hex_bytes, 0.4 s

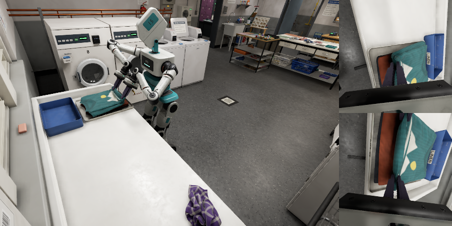R -470 790 1490, -48 80 -35, -65 -60 -47, 9. L -356 790 1337, -48 80 -36, -64 -60 -48, 8. Base. Camera 1731, 3 57 82, 100 -6 0

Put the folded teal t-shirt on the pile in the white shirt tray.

80A7438787EC7FB7FBF4780A739872800800800F26800800800
